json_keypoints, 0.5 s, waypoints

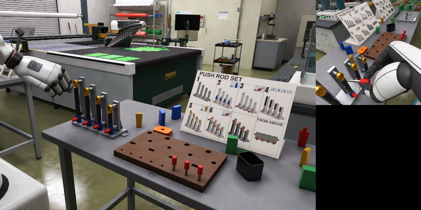R 519 272 196, 64 20 -74, 27 -96 -3, 1, tips 22 49 176, 23 81 179, 9 64 89, -15 60 80, -31 59 72. Base. Camera -53 -539 462, 79 51 -33, 55 -83 2
{"arm": {"points": [441.5, 248.3, 284.4, 515.8, 282.8, 196.1, 521.5, 262.2, 195.4], "thumb": [21.6, 49.5, 176.3], "index": [22.5, 80.9, 178.5], "middle": [9.4, 63.5, 88.8], "ring": [-14.5, 59.9, 79.9], "little": [-30.9, 59.2, 72.4]}, "base": [0.0, 0.0, 0.000]}

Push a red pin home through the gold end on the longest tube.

{"arm": {"points": [454.2, 356.5, 268.8, 545.9, 364.3, 191.1, 545.5, 344.3, 191.2], "thumb": [23.3, 63.6, 172.2], "index": [24.6, 67.3, 174.0], "middle": [9.3, 63.2, 89.3], "ring": [-14.8, 60.4, 79.5], "little": [-30.1, 58.9, 72.9]}, "base": [-0.2, -0.2, 0.000]}
